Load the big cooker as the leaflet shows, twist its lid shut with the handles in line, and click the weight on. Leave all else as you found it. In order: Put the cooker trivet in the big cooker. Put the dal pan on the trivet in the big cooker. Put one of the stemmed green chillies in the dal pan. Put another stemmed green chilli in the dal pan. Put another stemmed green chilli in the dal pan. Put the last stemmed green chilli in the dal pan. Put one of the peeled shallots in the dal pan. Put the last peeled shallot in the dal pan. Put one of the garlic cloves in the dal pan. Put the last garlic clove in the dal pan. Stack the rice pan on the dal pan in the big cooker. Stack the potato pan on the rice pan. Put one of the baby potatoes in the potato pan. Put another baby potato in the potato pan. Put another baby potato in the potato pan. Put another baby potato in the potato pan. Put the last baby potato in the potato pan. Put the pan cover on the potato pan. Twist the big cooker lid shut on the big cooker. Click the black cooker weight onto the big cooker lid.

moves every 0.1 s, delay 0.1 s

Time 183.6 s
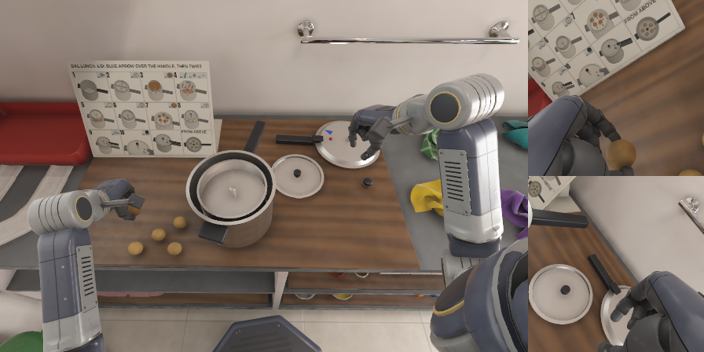C555 R555609348500600500460500592014t515526625i515567625m507544574r490540566l479539560e591614279 L416647330500600501516502401015t515474624i515431625m507456564r490459557l478459552e432631235 E491554

L505477501501502500500
L516470504502504501500
L529468506503507503500r499499499
L538468508504509503500
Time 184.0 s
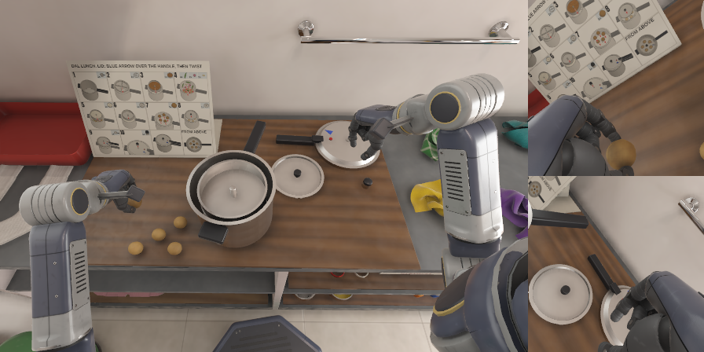C555 R555609348500600500460500592014t515526625i515567625m507544574r490540566l479539560e591614279 L421637331499600504512504401016t515474624i515431625m507455563r490458556l478458551e427629238 E492554

L543469510505510503500e477490523
L546471511505511503500
L546472511505511503500
L548476511506511502500
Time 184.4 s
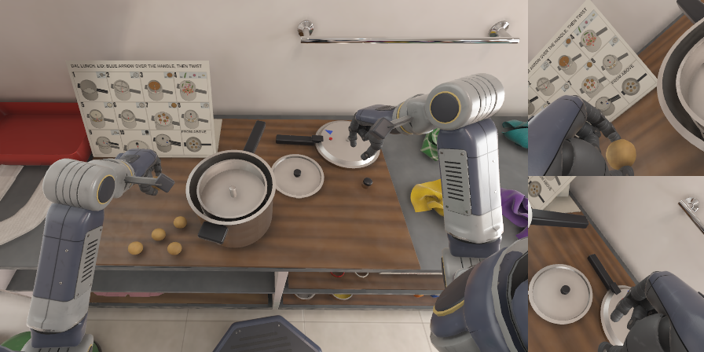C555 R555609348499600500460500592014t515526625i515567625m507544574r490540566l479539560e591614279 L439624336494599511496511401016t515474624i515431625m507455563r490458556l478458551e418626247 E491554

L549483512506511502500
L549496512506512502500e502494521
L548510511507512502500e507499510
L541523509506510501500
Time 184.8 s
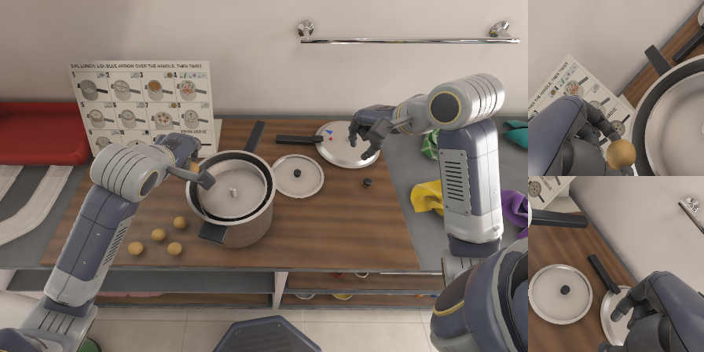C555 R555609348499600500460500592014t515526625i515567625m507544574r490540566l479539560e591614279 L463620343493597522476520405016t515474624i515431625m507455563r490458556l478458551e416622261 E491554

R499499499 L532531507505507501500
L518532504503504500500
L507528500
L501520499
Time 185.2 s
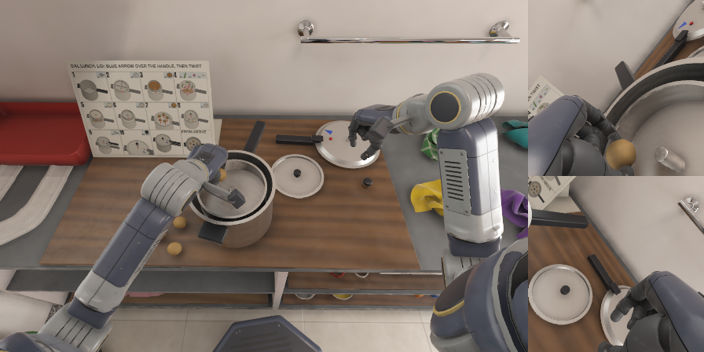C555 R555609348499600500460500592014t515526625i515567625m507544574r490540566l479539560e591614279 L472632345494596527469524408016t515474624i515431625m507455563r490458556l478458551e421625256 E491554

L499513499t501494499i501506499
L499507499t500498500i500502500
L499502499t500501500i500499500
Lt500502500i500498500
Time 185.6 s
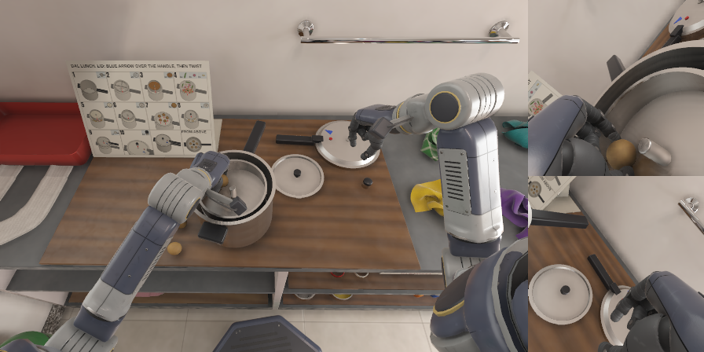C555 R555609348499600500460500592014t515526625i515567625m507544574r490540566l479539560e591614279 L473637345495596527470524408017t515474625i515430625m507455563r490458556l478458551e424627251 E492554

Lt500503500i500497500
hold
Lt500503500m500500501r500500501
Lt500503500i500501500m500501505r500502503l500500503
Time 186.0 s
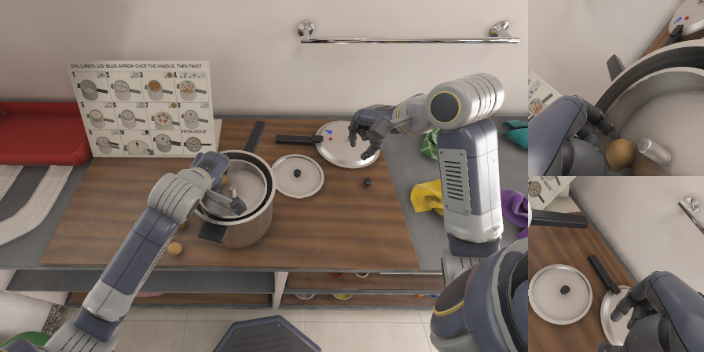C555 R555609348499600500460500592014t515526625i515567625m507544574r490540566l479539560e591614279 L473637345495596527470524408021t515477625i515427625m507455563r490458556l478458551e424627251 E491554

Li499500500m500500506r500502506l501502505
Lm500500506r500501504l501502506
Li500499500m500500505l501502503
Lm500501504r500500502l500501503
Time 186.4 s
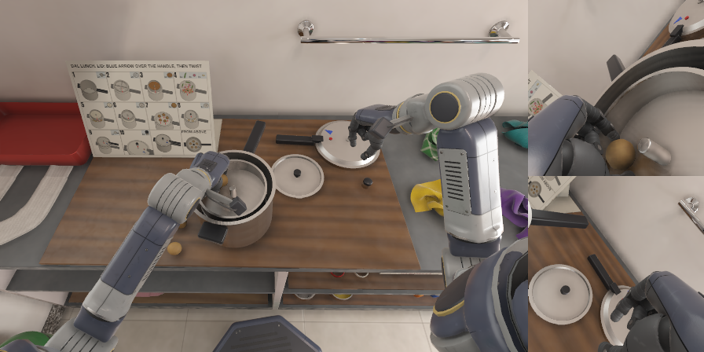C555 R555609348499600500460500592014t515526625i515567625m507544574r490540566l479539560e591614279 L473637345495596527470524408023t515479625i515427625m507456569r490459561l479460556e424627251 E491554

Lm499501503
Lm499500502r500500502
L499498499m500500502r500500502l501500501
L500489499r500500502l501500501
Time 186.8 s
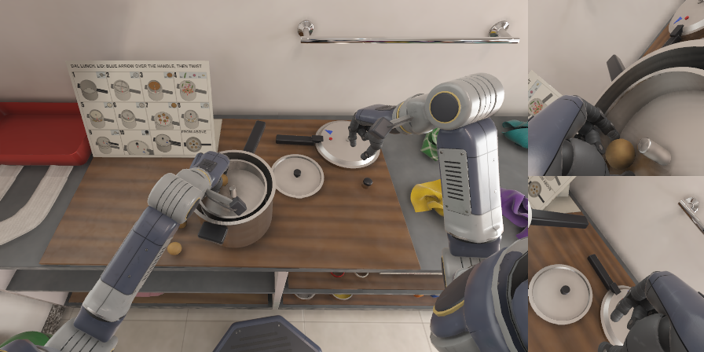C555 R555609348499600500460500592014t515526625i515567625m507544574r490540566l479539560e591614279 L473637345495596527470524408023t515480625i515427625m506457573r490460563l478461558e424627251 E491554

L499477498t500504500i500496500m500500501r500500502
L494466496r500500502e485487523
L487460493498498500500
L474465485495495499500
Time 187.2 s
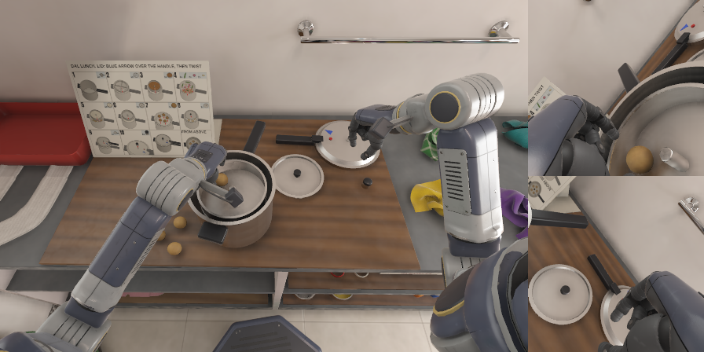C555 R555609348499600500460500592014t515526625i515567625m507544574r490540566l479539560e591614279 L471626344494596527470524408028t515483625i515423625m506457574r490460565l479461559e420624257 E491554

L462475478494493498500
L455491474493492498500
L454507474492492498500
L457522476493492497500
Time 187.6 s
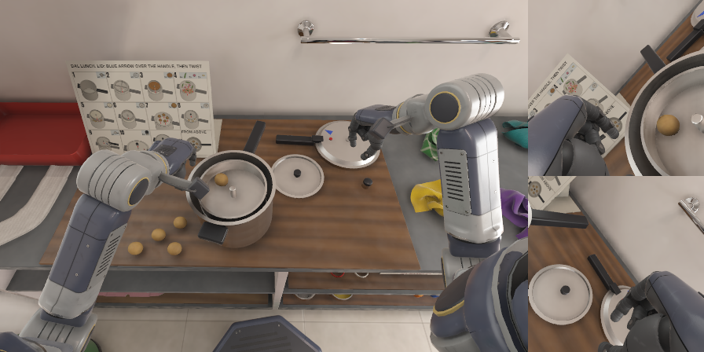C555 R555609348499600500460500592014t515526625i515567625m507544574r490540566l479539560e591614279 L455618335495598517480516403029t515483625i515423625m506457574r490460566l479461559e416623257 E491554

L461533478493492497500e527517454
L466539481494493498500
L469541483495494499500
L473541484496495498500
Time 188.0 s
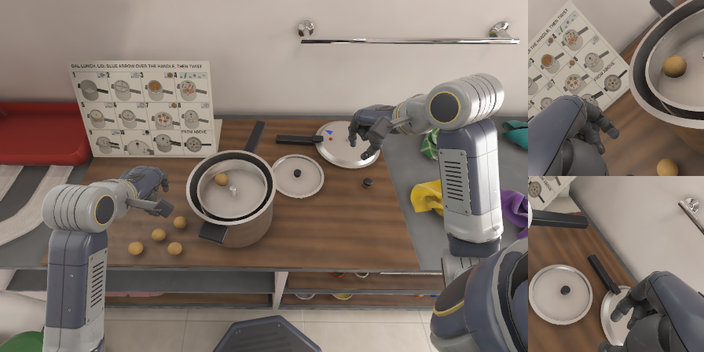C555 R555609348499600500460500592014t515526625i515567625m507544574r490540566l479539560e591614279 L439633326498600507492507401029t515483625i515423625m506457574r490460566l479461559e428630238 E491554

L477537486496496498500
L482530489497497499500
L486522492498497500500
L492512495
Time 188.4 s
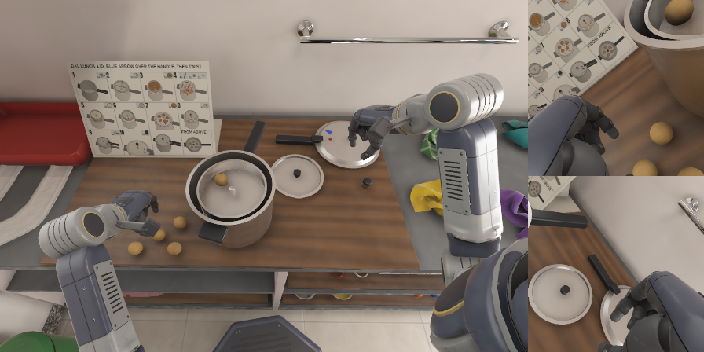C555 R555609348499600500460500592014t515526625i515567625m507544574r490540566l479539560e591614279 L429648321500600503498503400029t515483625i515423625m506457574r490460566l479461559e454632232 E491554

hold
hold
hold
hold
L500507499
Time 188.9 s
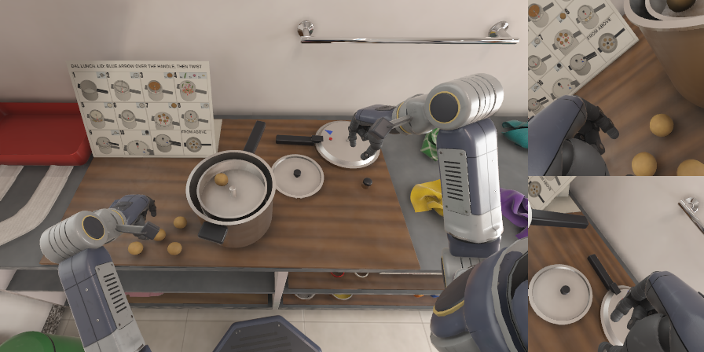C555 R555609348499600500460500592014t515526625i515567625m507544574r490540566l479539560e591614279 L428650320500600502499502400029t515483625i515423625m506457574r490460566l479461559e458631232 E491554

L499515499
L500521499
L500524499
L500522499
